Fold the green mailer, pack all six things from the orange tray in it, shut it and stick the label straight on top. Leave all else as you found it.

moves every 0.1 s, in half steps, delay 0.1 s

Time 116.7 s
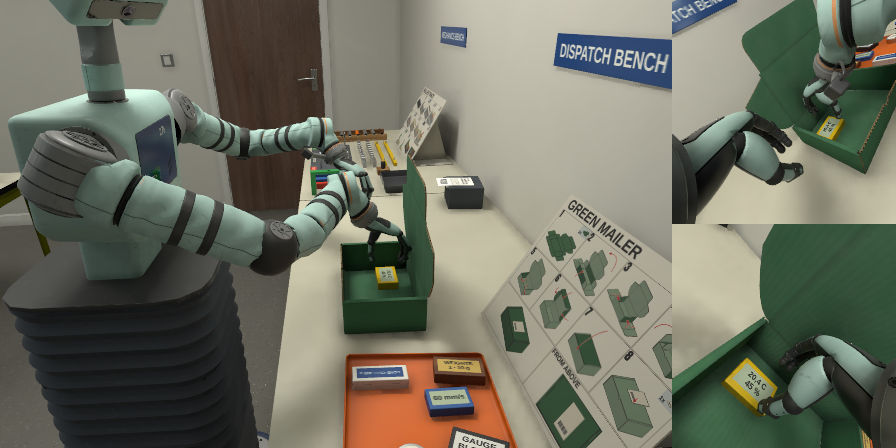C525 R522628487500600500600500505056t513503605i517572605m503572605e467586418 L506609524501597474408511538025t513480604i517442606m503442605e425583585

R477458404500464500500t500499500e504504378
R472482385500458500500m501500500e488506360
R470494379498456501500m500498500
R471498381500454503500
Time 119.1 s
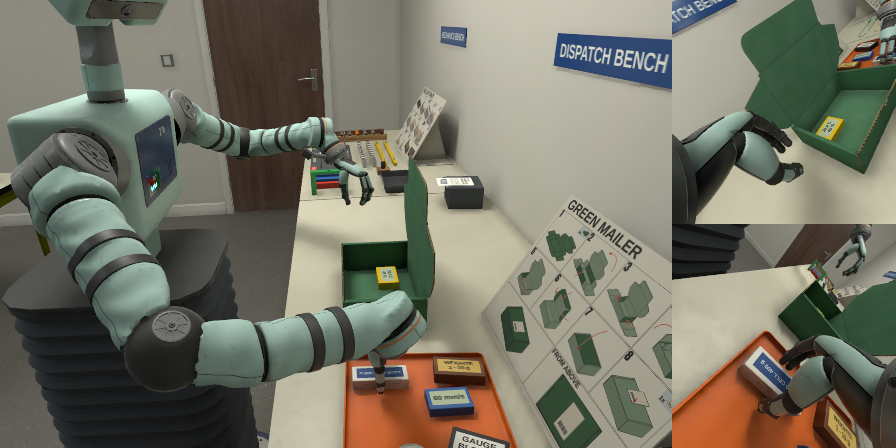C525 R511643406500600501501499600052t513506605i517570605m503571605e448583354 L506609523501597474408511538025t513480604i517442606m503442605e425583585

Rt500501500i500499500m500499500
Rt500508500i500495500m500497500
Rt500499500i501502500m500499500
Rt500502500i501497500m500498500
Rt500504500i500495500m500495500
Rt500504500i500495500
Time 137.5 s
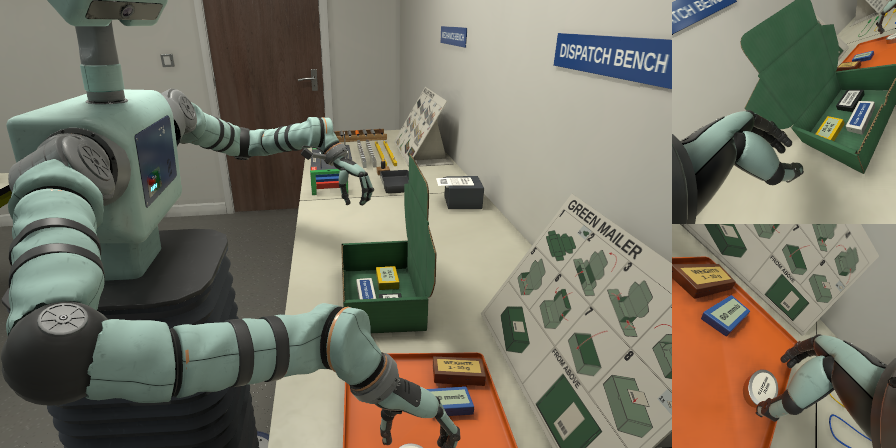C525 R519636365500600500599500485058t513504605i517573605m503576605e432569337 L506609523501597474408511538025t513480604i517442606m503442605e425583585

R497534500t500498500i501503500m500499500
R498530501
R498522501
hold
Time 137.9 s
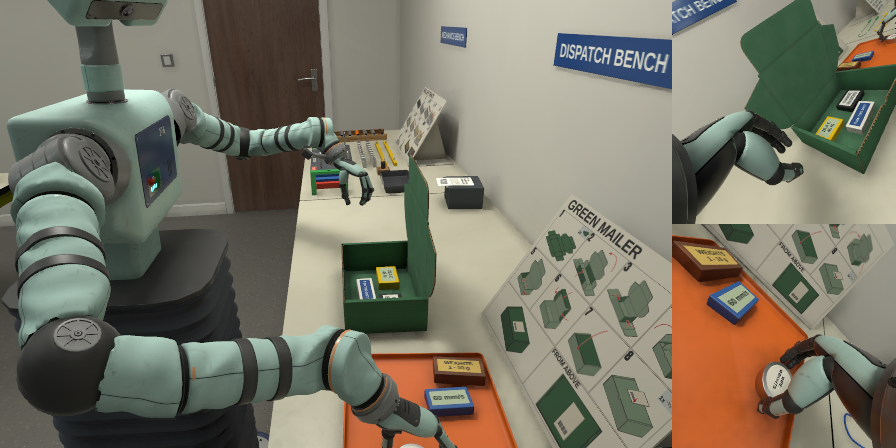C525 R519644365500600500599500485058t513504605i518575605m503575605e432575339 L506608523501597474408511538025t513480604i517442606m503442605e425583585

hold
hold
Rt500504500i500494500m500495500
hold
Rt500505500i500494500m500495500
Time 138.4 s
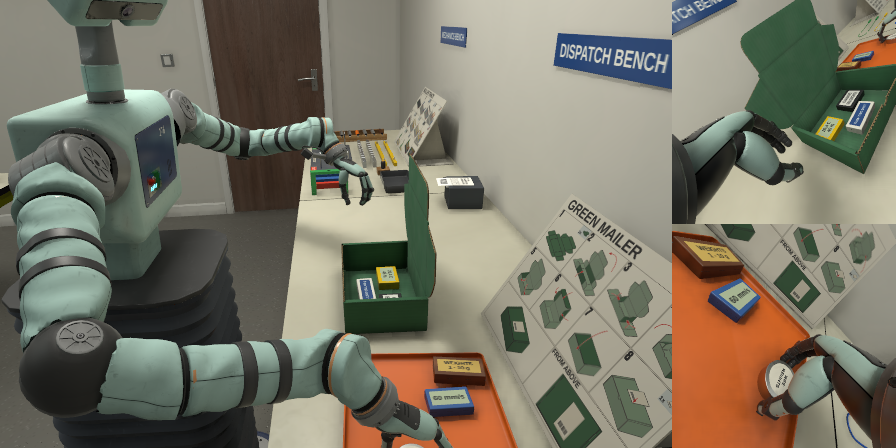C525 R519645365500600500599500485056t513505605i518573605m503573605e432575339 L506608523501597474408511538025t513480604i517442606m503442605e425583585

Rt500504500i500494500m500495500
Rt500504500i500494500m500495500
Rt500504500m500495500
Rt500499500i499500500m500495500
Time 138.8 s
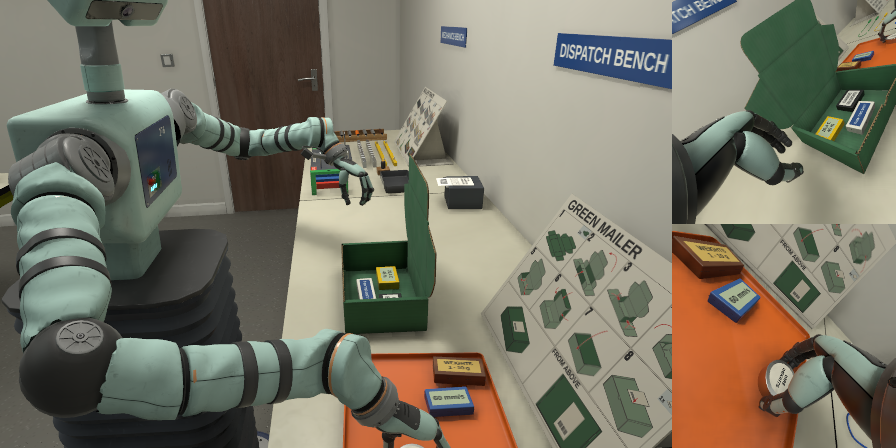C525 R519645365500600500599500485046t513508605i518567605m504567605e432575339 L506609523501597474408511538025t513480604i517442606m503442605e425583585

Rt500504500i500498500m500499500
Rt501512499i499493500m500498500
Rt501521497i500488498m500496499
Rt501520497m500495499
Rt501521496i500486497m500492498
hold
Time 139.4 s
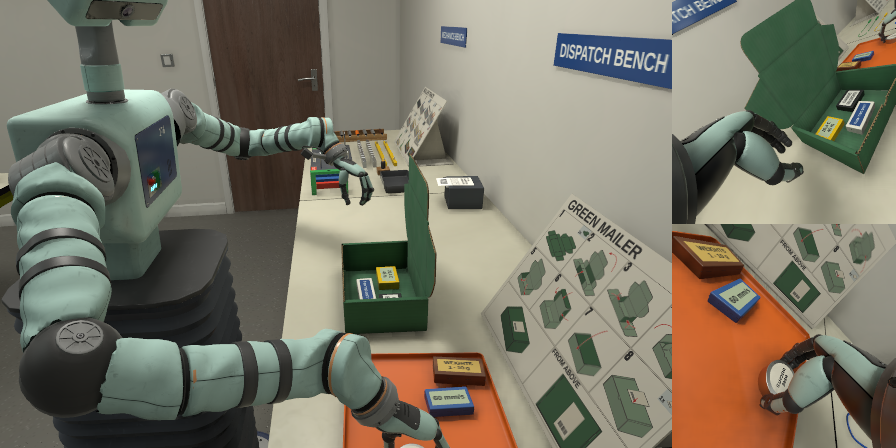C525 R519645365500600500599500485043t513510604i518565605m503566605e432575339 L506609523501597474408511538025t513480604i517442606m503442605e425583585

hold
R497468500
R498438507
R494428535500498500500
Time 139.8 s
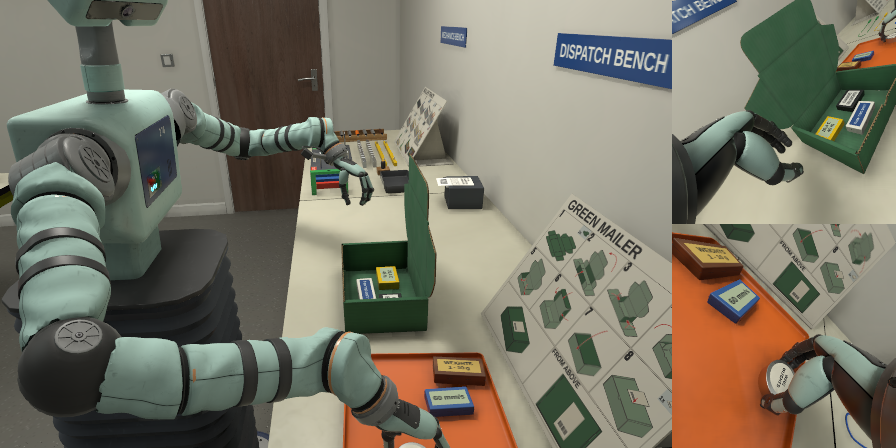C525 R519642365500600500599500485042t513510604i518565605m503566605e432574338 L506609523501597474408511538025t513480604i517442606m503442605e425583585

R494434568
R492450595500496500500e531496514
R491468613
R492476617501496502500
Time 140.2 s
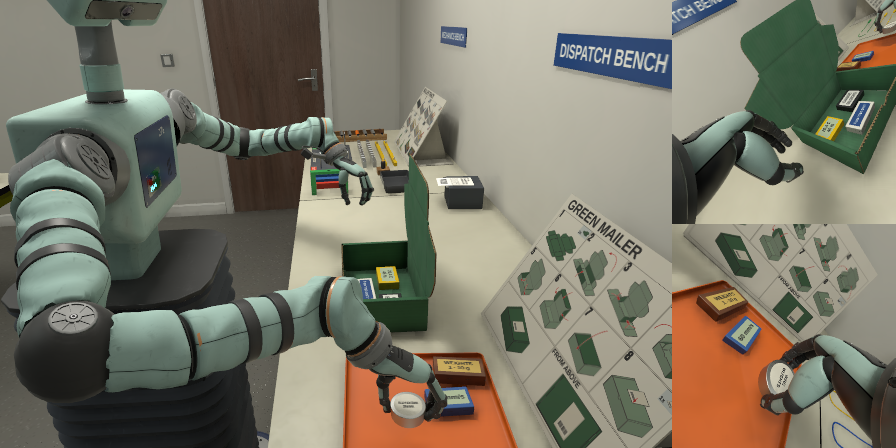C525 R518629378500600500599500487042t512510604i518565605m503566605e435570339 L506608523501597474408511538025t513480604i517442606m503442605e425583585

R491478619501494502500
R491478619500494500500
R491476619500496500500
R489478617501496502500
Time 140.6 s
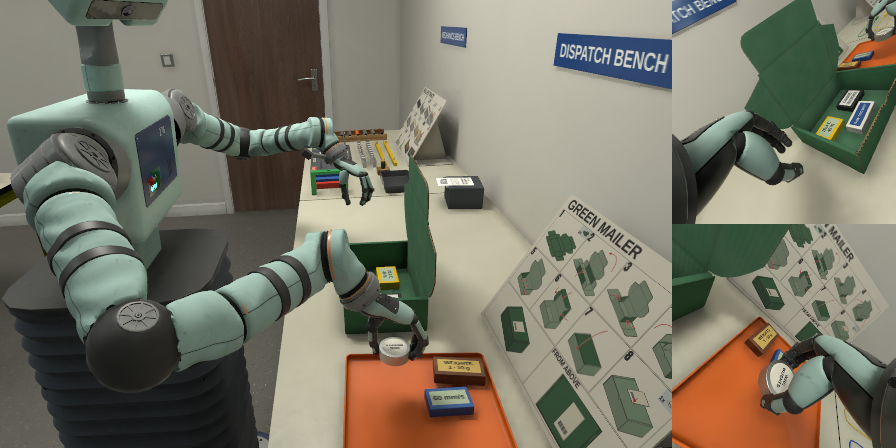C525 R517625404500600500600500490042t512511604i518565605m503566605e445576348 L506609523501597474408511538025t513480604i517442606m503442605e425583585

R492478617500494500500
R502482617500492500500
R511486615500492500500
R520492614502492499500e553504595
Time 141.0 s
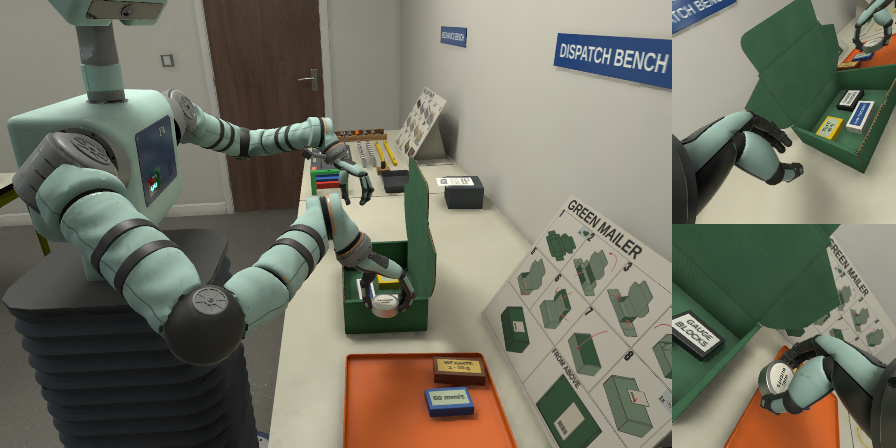C525 R516621430500600500600500495042t512511604i518565605m503566605e458582364 L506609523501597474408511538025t513480604i517442606m503442605e425583585

R526500612502490499500
R525530594502490499500
R519558571502494499500
R510566535502496499500
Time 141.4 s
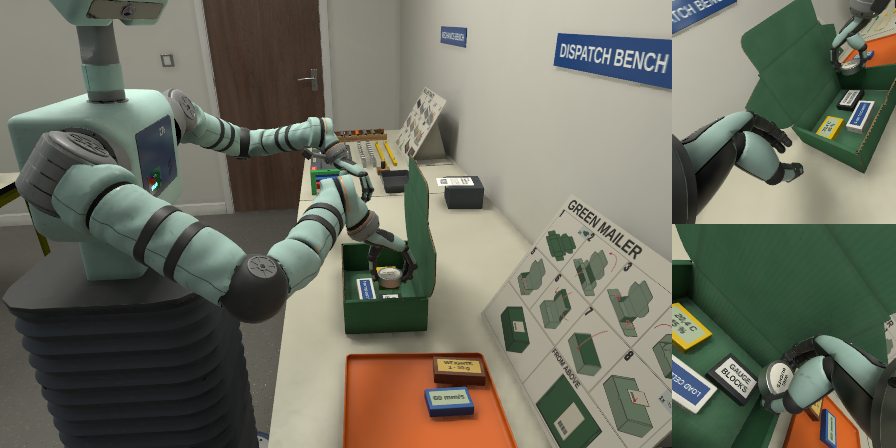C525 R521623454499600499600501501042t512510604i518565605m503566605e467583384 L506609524501597474408511538025t513480604i517442606m503442605e425583585

R502562506
R498552494
R496536495t503520497i498486498
R498520497
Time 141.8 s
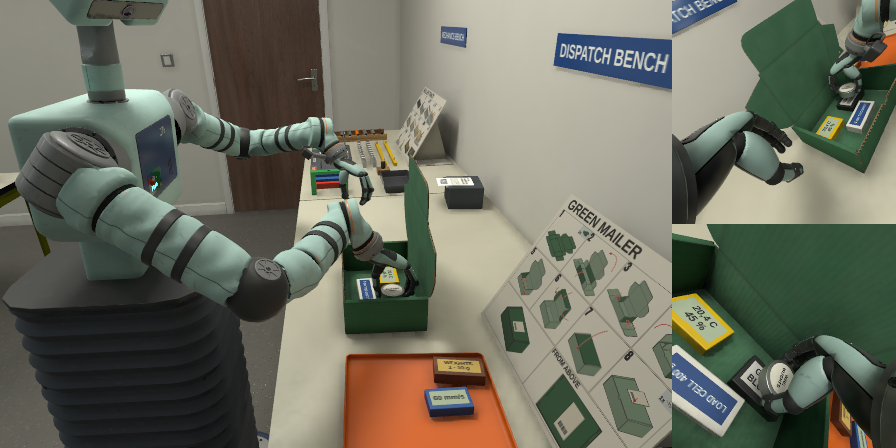C525 R522637459500600500600500503042t512510604i518565605m503566605e465589390 L506609524501597474408511538025t513480604i517442606m503442605e425583585

hold
hold
hold
Rt500521496
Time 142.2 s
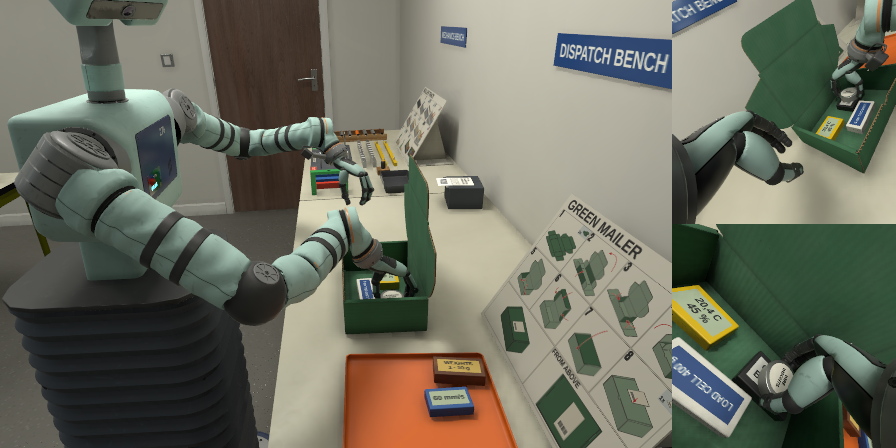C525 R522640459500600500600500503042t514510604i517565605m503565605e465590391 L506609524501597474408511538025t513480604i517442606m503442605e425583585

hold
hold
R499496496
hold
R498498497
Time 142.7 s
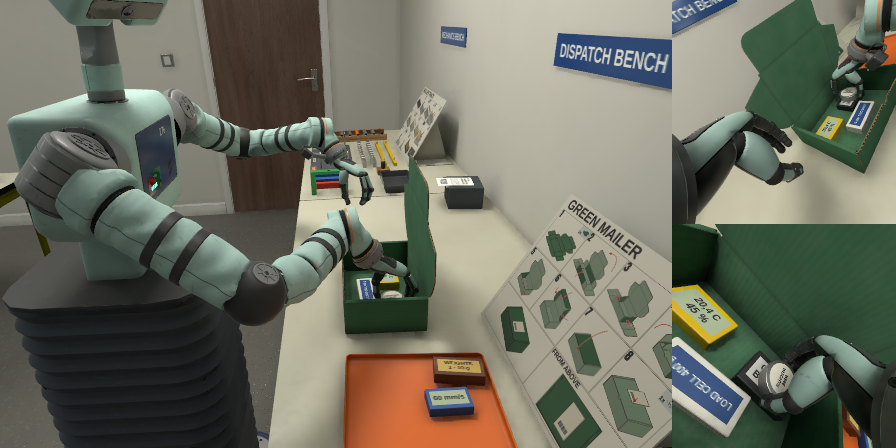C525 R522639459500600500600500503042t513510604i517565605m503565605e465590390 L506609524501597474408511538025t513480604i517442606m503442605e425583585

hold
hold
Rt500510499i500493499m501496499
R499494498t500500501i500499500m500499500
R499492498t500499500i500501500m500501500
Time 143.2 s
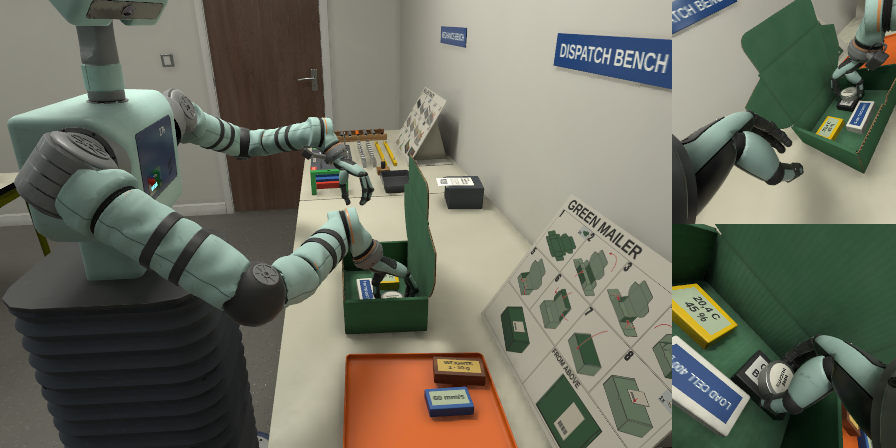C525 R522640458500600500600500503043t513510604i517565605m503565605e465590390 L506609524501597474408511538025t513480604i517442606m503442605e425583585

R497488500t500499500i500502500m500502500e507490499
R496466498t500499500i500503500m500503500
R496440495500498500500t500498500i500503500m500503500
R494418482497486500500t500493500i500509500m500508500
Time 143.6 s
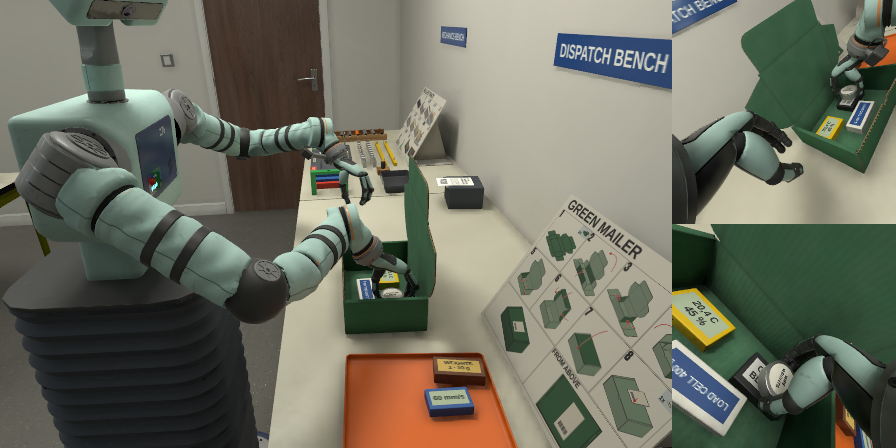C525 R522636458500600500600500503047t513507605i517567605m503567605e466588389 L506609524501597474408511538025t513480604i517442606m503442605e425583585

R488412461496470498500i500510500m500509500
R479440433493448498500
R473474410489428499500
R476496397489418499500
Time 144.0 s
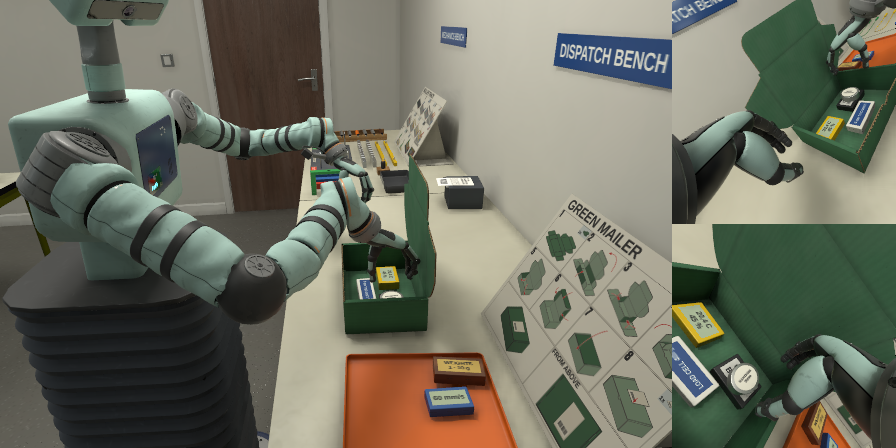C525 R520621450502600497597499526063t513501605i517577606m503576605e466580376 L506609524501597474408511538025t513480604i517442606m503442605e425583585

R485506393489418499500
R503512389490422497500m501501500
R521518390490426497500
R535522392492434496500
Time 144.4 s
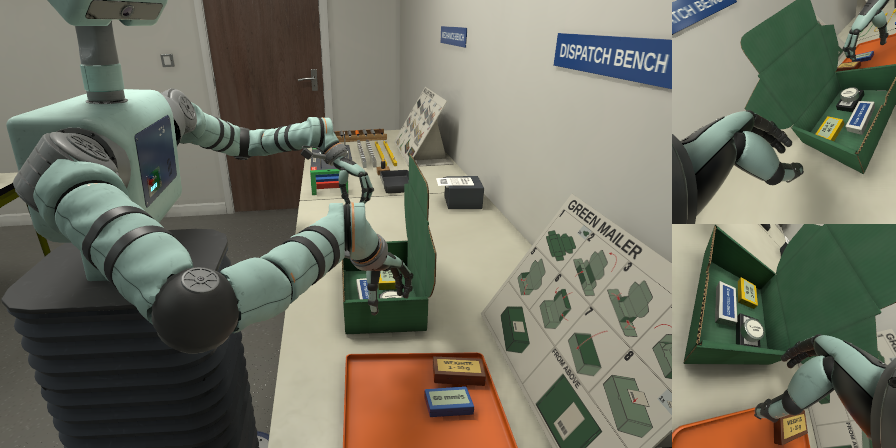C525 R518622427508599490565502576065t513500605i517578606m503577605e456571355 L506608523501597474408511538025t513480604i517442606m503442605e425583585

R545526395493440498500t500501500
R547526398492442499500
R544526403492444496500
R533520422495454496500
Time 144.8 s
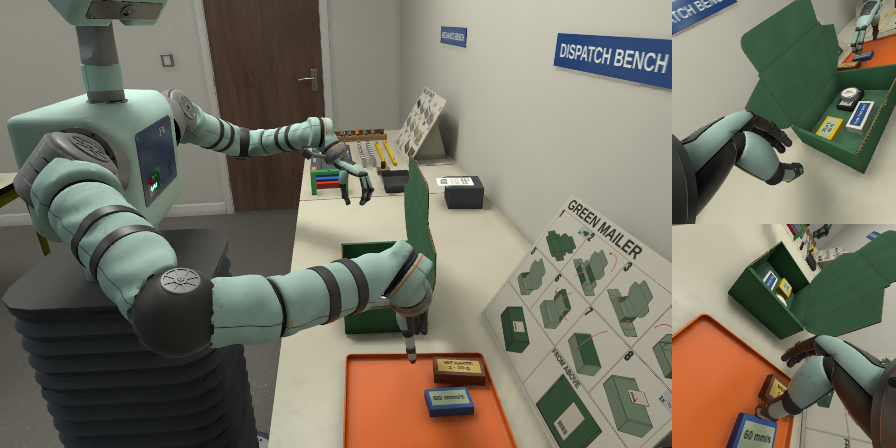C525 R528628404514598490522507597065t513501605i517578606m504578605e454571353 L506609523501597474408511538025t513480604i517442606m503442605e425583585

R523514444493466498500
R511506471494482499500
R501500492497494500500
hold
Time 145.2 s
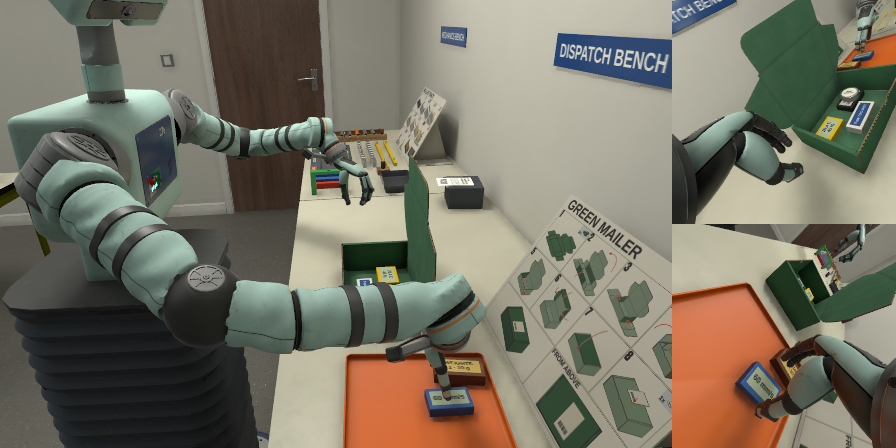C525 R534632392518598492496509600064t513501605i517578606m504578605e459573359 L506609523501597474408511538025t513480604i517442606m503442605e425583585

hold
hold
hold
R498496501
R498496504
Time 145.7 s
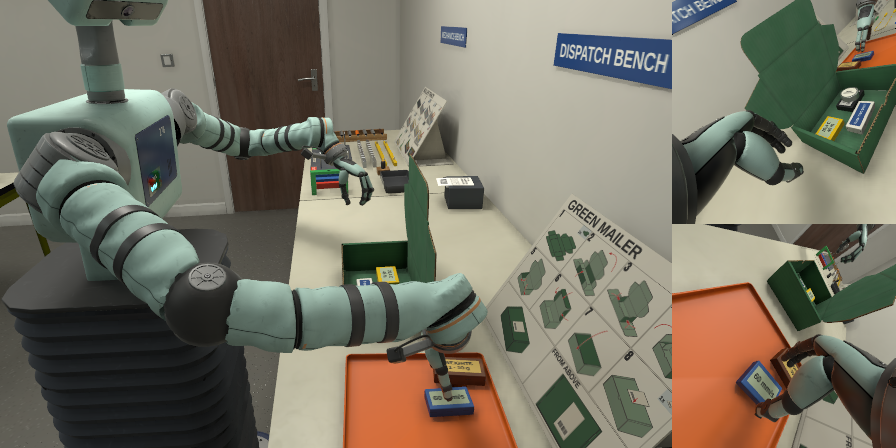C525 R534632391518598491496510599064t513501605i517578606m504578605e459573359 L506609523501597474408511538025t513480604i517442606m503442605e425583585

hold
hold
hold
R497516500t500501500
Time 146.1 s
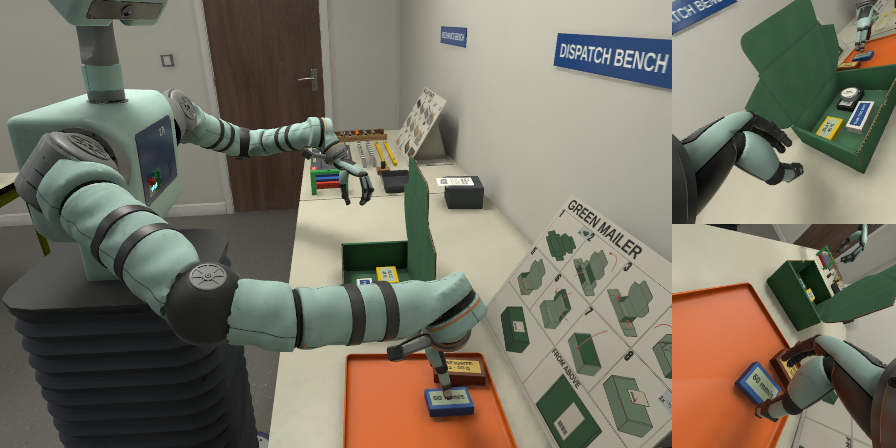C525 R534632392518598491496510599064t513501605i517578606m504578605e459573359 L506609523501597474408511538025t513480604i517442606m503442605e425583585

R497532500t500506500i500497500m500498500
R498538501t500502500i501499500
R497538500t500504500i500498500
R497534500t499499500
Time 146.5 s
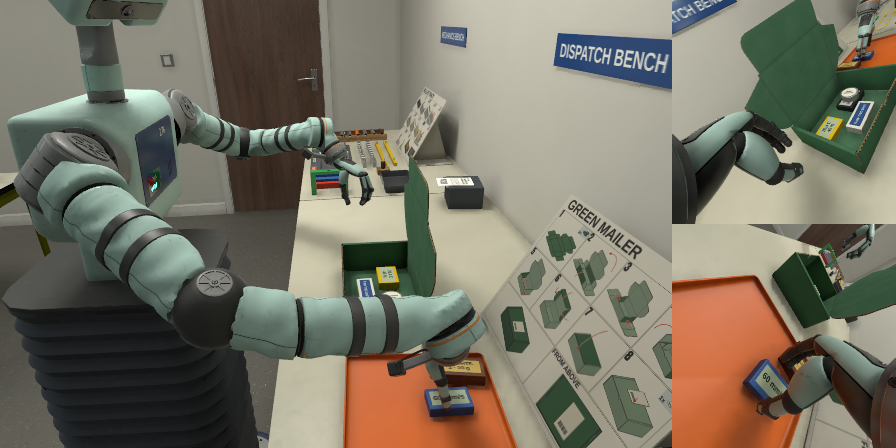C525 R534639392518598491496510599059t513504605i518576606m504576605e460576362 L506609523501597474408511538025t513480604i517442606m503442605e425583585

R497526500i500499500
R497514500
R497502500t500499500
hold
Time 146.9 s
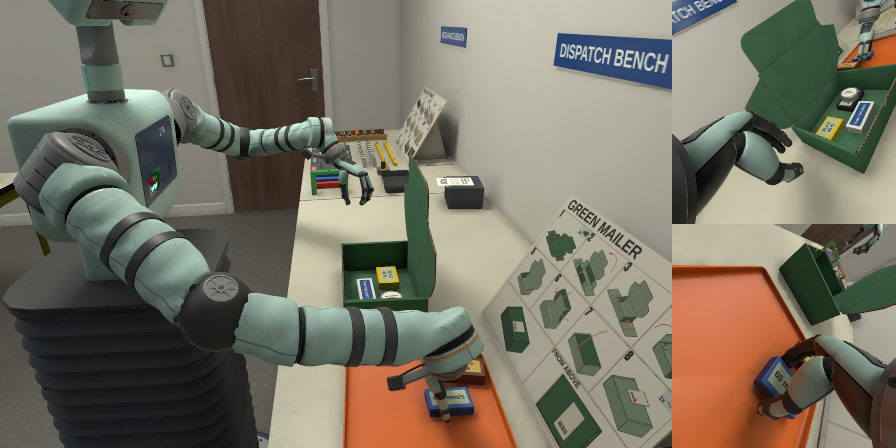C525 R534644392518598491496509599059t512504605i517576605m504576605e460579364 L506608523501597474408511538025t513480604i517442606m503442605e425583585

hold
Rt500504500i500496500m500495500
hold
Rt500504500i500495500m500495500
Rt500504500i500495500m500495500
Rt500504500i501495500m500495500
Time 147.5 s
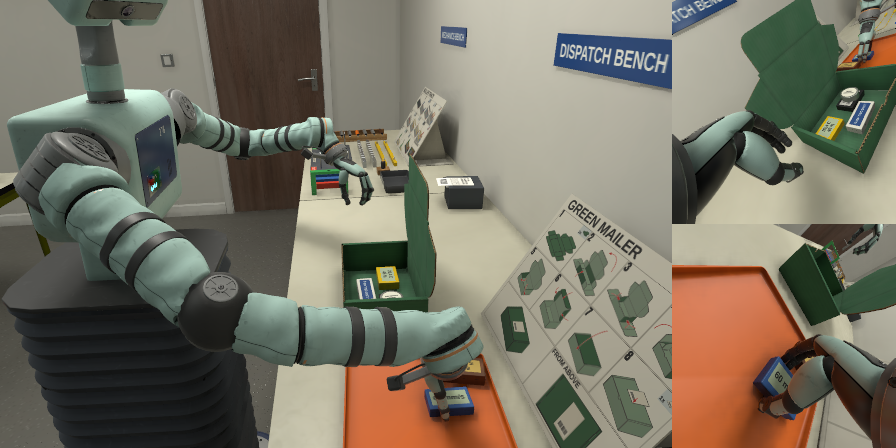C525 R534644392518598492496509599053t513507605i517574605m504571605e460579365 L506609523501597474408511538025t513480604i517442606m503442605e425583585

Rt500504500i501495500m500495500
Rt500504500i501495500m500495500
Rt500504500i500495500m500495500
Rt500499500i500495500m499500500
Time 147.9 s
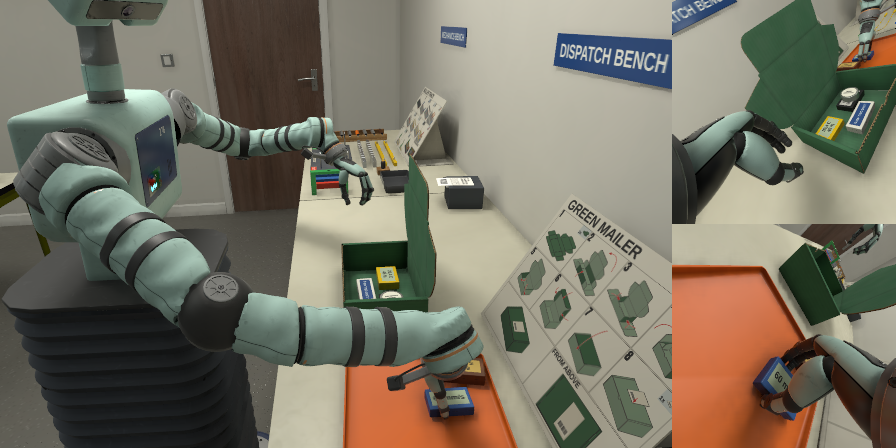C525 R534644392518598492496509599045t513511605i518570605m504566605e460579365 L506609523501597474408511538025t513480604i517442606m503442605e425583585

Ri500495500
Ri500495500m500501500
Ri500495500
Ri500495500
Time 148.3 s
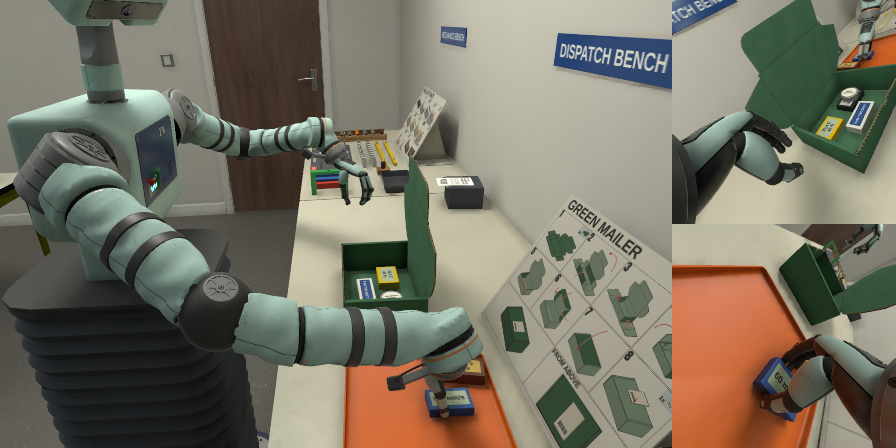C525 R534644392518598491496509599044t513510605i518565605m503566605e460579364 L506609523501597474408511538025t513480604i517442606m503442605e425583585

Rt500504500i500498500m500498500
Rt501512499i500495499m500496499
Rt501520497i500490498m500494498
Rt501520497i500488498m500494499
Rt501520496i500486497m500493498
hold
Rm500492498
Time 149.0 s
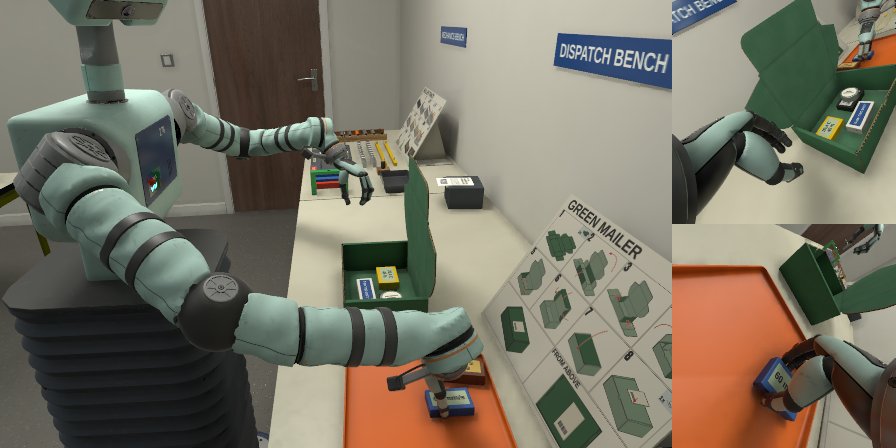C525 R534644392518598491496510599039t513512604i518564605m504564605e460579364 L506609523501597474408511538025t513480604i517442606m503442605e425583585

hold
R497480500
R497448500
R490428520499512498500t501514498i499490499m500495499
R473426556499532498500t501515498
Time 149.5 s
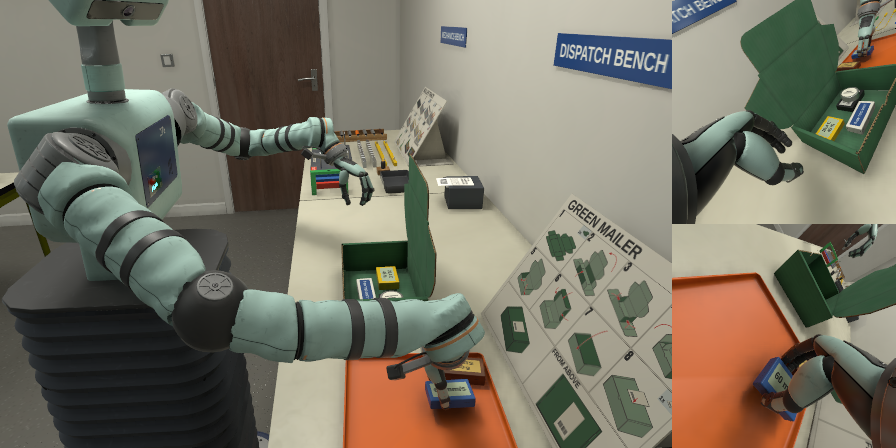C525 R534637392518598490498510599039t513512604i518564605m503564605e459577362 L506609523501597474408511538025t513480604i517442606m503442605e425583585

R457438589500550500500t501517497i499488498m500494499
R446452607501560502500t501519496i500487497
R445462616503564500500t501520496i500486497m500493498
R445466618503564500500
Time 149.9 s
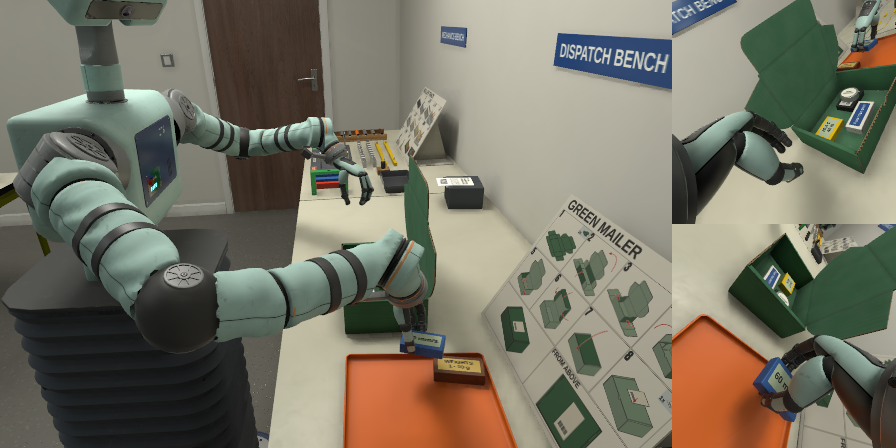C525 R524626412514597482536512593039t513512604i518563605m503564605e455569353 L506608523501597474408511538025t513480604i517442606m503442605e425583585

R455470618504562502500
R473476622503560500500
R491484626503556500500
R505492628503550500500
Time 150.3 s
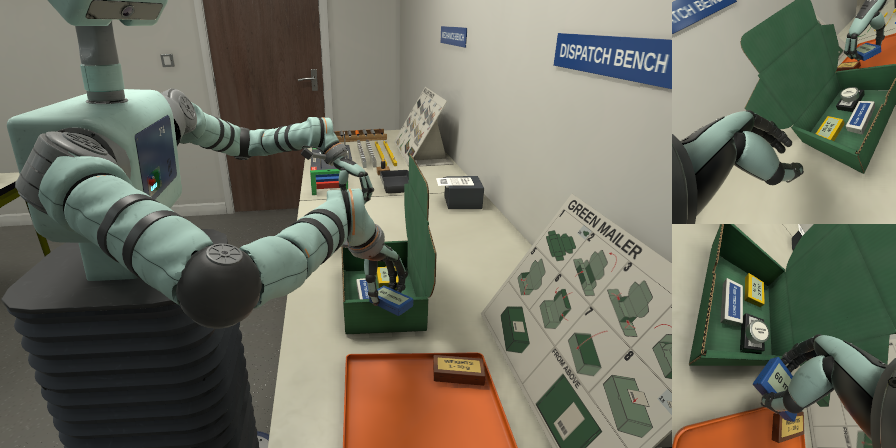C525 R516620438505598479573511567039t512512604i518563605m503564605e463568362 L506609523501597474408511538025t513480604i517442606m503442605e425583585

R511496628500548500500
R513496629500548500500
R515496627502548499500
R514496626502548499500
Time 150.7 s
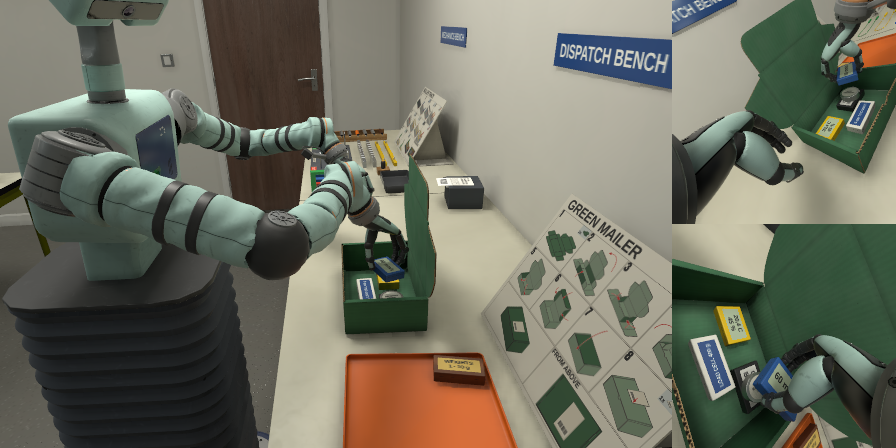C525 R519620466497598479592511537039t512512604i518563605m503564605e474571391 L506609524501597474408511538025t513480604i517442606m503442605e425583585

R512510620500546500500
R510534608500540500500
R506556576502530499500e465490631
R500568533e474492578
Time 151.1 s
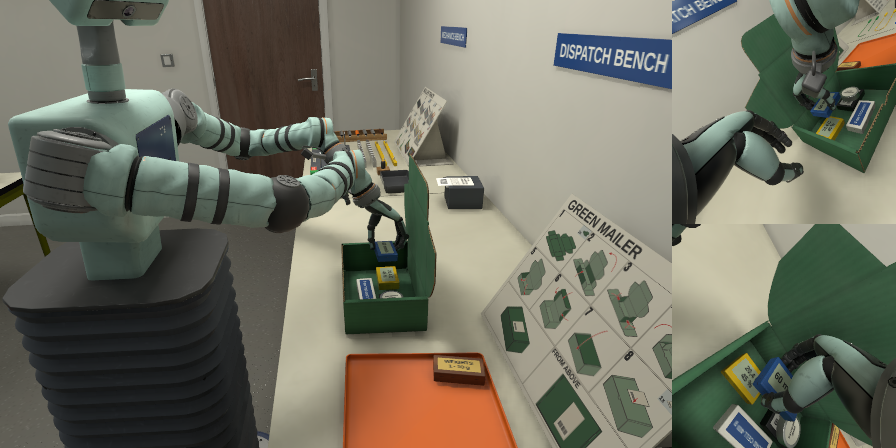C525 R521625492490598481599512506039t513512604i518563605m503564605e472570426 L506609524501597474408511538025t513480604i517442606m503442605e425583585

R501562504e483502541
R501550494502500499500e485508527
R499530493e492506519
R498510497
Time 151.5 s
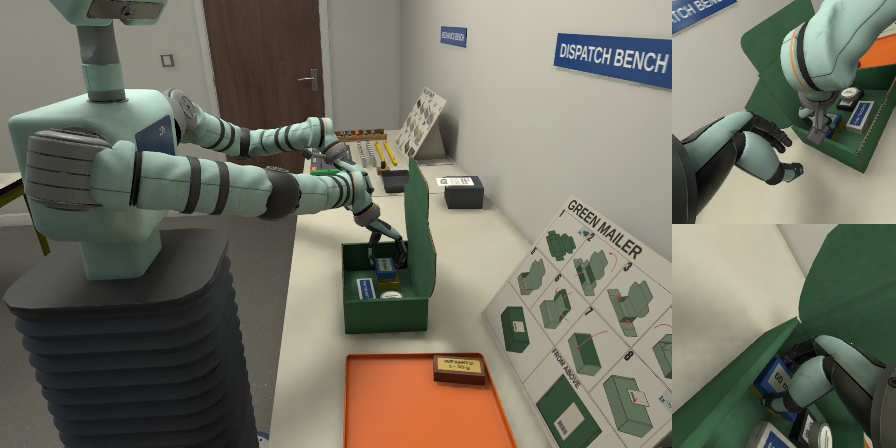C525 R522638494490598481599511502039t512512604i518563605m503564605e467570438 L506609523501597474408511538025t513480604i517442606m503442605e425583585

Rt502517497i499489498m500494499
Rt501514498i500491498m500495499
hold
hold
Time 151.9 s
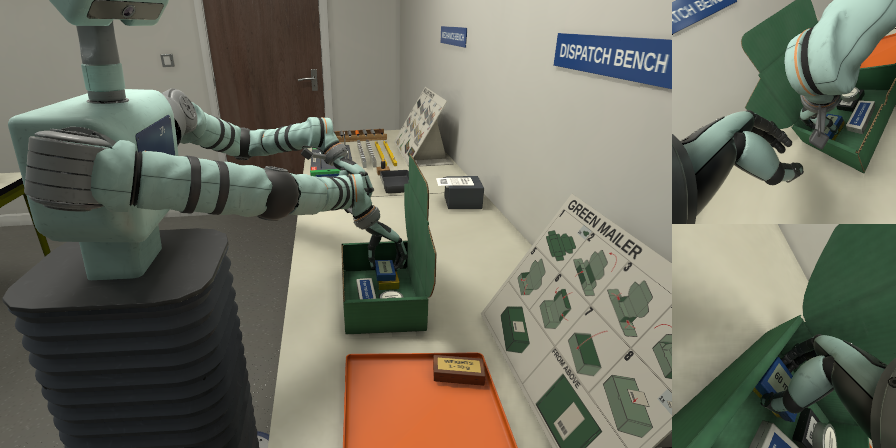C525 R522639494490598481599510502039t513512604i518564605m503564605e467570439 L506609524501597474408511538025t513480604i517442606m503442605e425583585

R496498495500502500500
R498498494
R498498494
hold
Rt501515498i499490499
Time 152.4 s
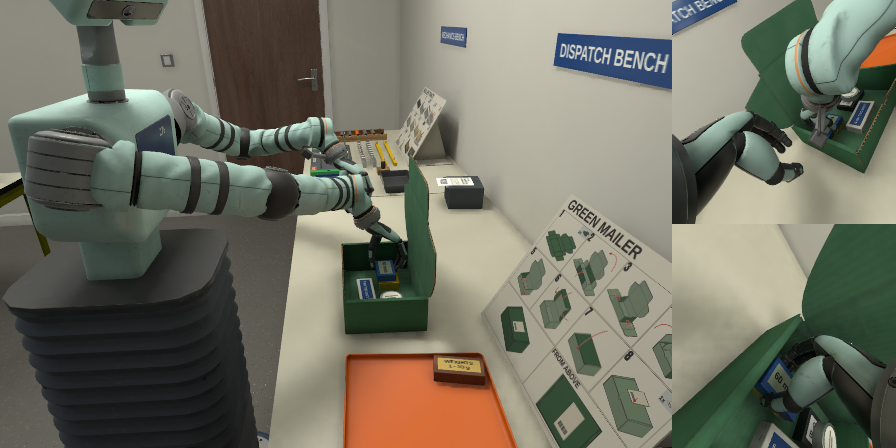C525 R522639494490598481599510502039t513512604i518563605m503564605e467570438 L506609524501597474408511538025t513480604i517442606m503442605e425583585

Rt501517497i499489498
Rt501514498i499491499
Rt500505500i500497500m500498500
R496496495t500499500i501501500m500501500
R496494495t500499500i501502500m500502500
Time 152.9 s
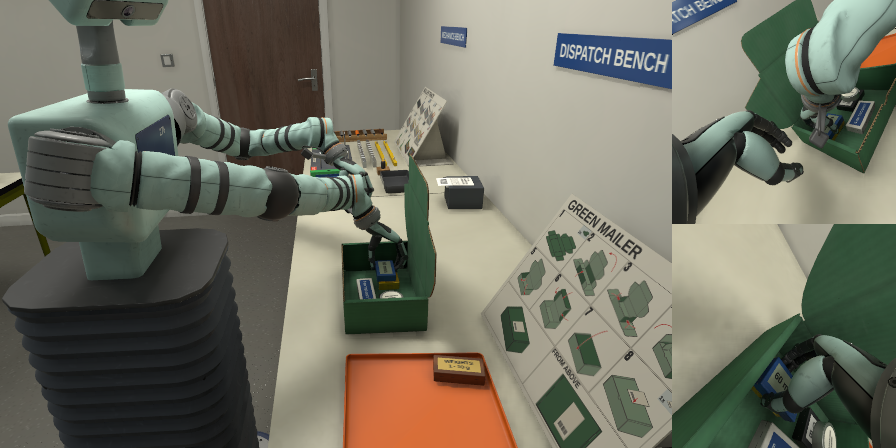C525 R522639493490598481599510502040t513511605i517564605m503564605e467570438 L506609524501597474408511538025t513480604i517442606m503442605e425583585

R496488498t500498500i500502500m500502500
R497460500t500498500i500502500m500503500
R498430494500498500500t500495500i500506500m500506500e523460474
R496414468502490499500t500490500i500511500m500511500e543446434
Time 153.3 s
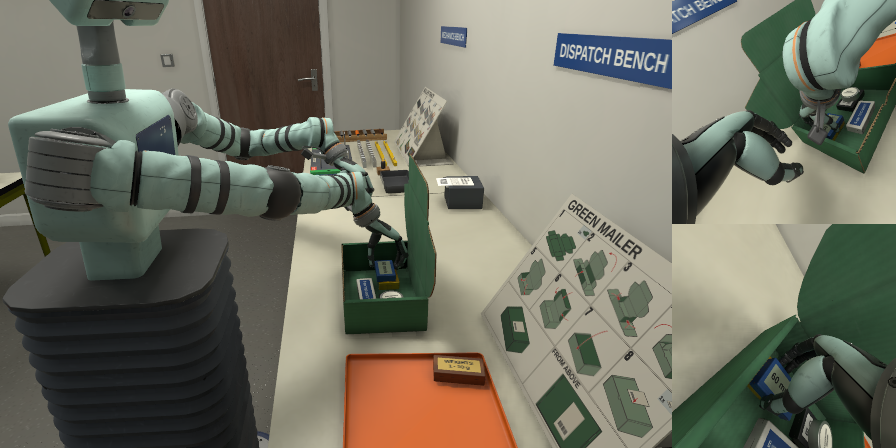C525 R521636493490598481599510502044t513509605i518566605m503566605e469569437 L506609524501597474408511538025t513480604i517442606m503442605e425583585

R489416437502480499500t500492500i500510500m500510500e548446395
R485446403500470500500t500495500
R481478378500462500500
R480494369500458500500i500501500
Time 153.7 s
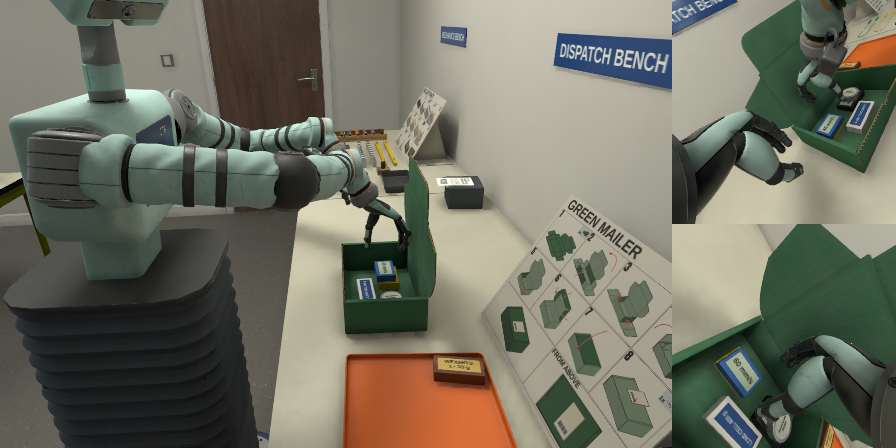C525 R520620481495598481598508516063t513501605i518577605m503577605e478558415 L506609524501597474408511538025t513480604i517442606m503442605e425583585

R481498368498456501500
R482500369498456501500
R484500371500456500500
R498504373500452500500e443480374
